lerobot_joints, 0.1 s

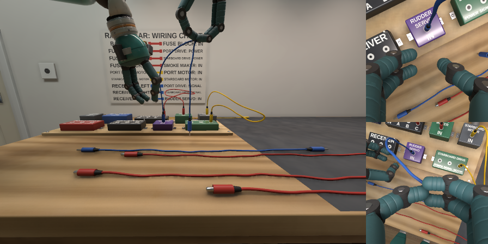R joints 147 59 -92 99 109 -72 143, 532 -32 255, 36 22 -91, 33 -94 -10, 0, tips 0 -7 130, 12 3 131, -12 3 131. L joints 114 65 -70 105 -87 76 -51, 552 101 120, 26 -23 -94, -48 -87 7, 25, tips 0 22 146, 12 -21 147, -12 -20 146. Torso joints 397. Base. Head 0 13. Camera 191 0 126, 98 0 -22, 0 -100 0
{"right_j1.pos": 147.4, "right_j2.pos": 59.2, "right_j3.pos": -91.7, "right_j4.pos": 99.3, "right_j5.pos": 108.8, "right_j6.pos": -71.6, "right_j7.pos": 143.0, "right_grip.pos": 0, "right_thumb_x.pos": 0.0, "right_thumb_y.pos": -6.6, "right_thumb_z.pos": 129.7, "right_index_x.pos": 11.5, "right_index_y.pos": 3.1, "right_index_z.pos": 130.7, "right_middle_x.pos": -11.5, "right_middle_y.pos": 3.3, "right_middle_z.pos": 131.0, "left_j1.pos": 113.7, "left_j2.pos": 64.9, "left_j3.pos": -70.5, "left_j4.pos": 104.9, "left_j5.pos": -87.2, "left_j6.pos": 76.2, "left_j7.pos": -51.1, "left_grip.pos": 20, "left_thumb_x.pos": 0.0, "left_thumb_y.pos": 21.8, "left_thumb_z.pos": 145.8, "left_index_x.pos": 11.5, "left_index_y.pos": -20.6, "left_index_z.pos": 147.0, "left_middle_x.pos": -11.5, "left_middle_y.pos": -20.1, "left_middle_z.pos": 146.5, "t1.pos": 396.9, "forward.pos": 0.0, "left.pos": 0.0, "turn_left.pos": 0.0, "pan.pos": 0.0, "tilt.pos": 12.5}

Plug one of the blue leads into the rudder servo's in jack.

{"right_j1.pos": 146.6, "right_j2.pos": 59.1, "right_j3.pos": -92.0, "right_j4.pos": 100.4, "right_j5.pos": 107.7, "right_j6.pos": -70.5, "right_j7.pos": 144.0, "right_grip.pos": 0, "right_thumb_x.pos": 0.0, "right_thumb_y.pos": -1.7, "right_thumb_z.pos": 126.6, "right_index_x.pos": 11.5, "right_index_y.pos": -0.7, "right_index_z.pos": 128.5, "right_middle_x.pos": -11.5, "right_middle_y.pos": -0.4, "right_middle_z.pos": 128.9, "left_j1.pos": 113.8, "left_j2.pos": 68.8, "left_j3.pos": -67.8, "left_j4.pos": 108.0, "left_j5.pos": -84.8, "left_j6.pos": 75.7, "left_j7.pos": -52.0, "left_grip.pos": 20, "left_thumb_x.pos": 0.0, "left_thumb_y.pos": 22.3, "left_thumb_z.pos": 145.8, "left_index_x.pos": 11.5, "left_index_y.pos": -21.1, "left_index_z.pos": 147.0, "left_middle_x.pos": -11.5, "left_middle_y.pos": -20.7, "left_middle_z.pos": 146.4, "t1.pos": 396.8, "forward.pos": 0.0, "left.pos": 0.0, "turn_left.pos": 0.0, "pan.pos": 0.0, "tilt.pos": 12.5}
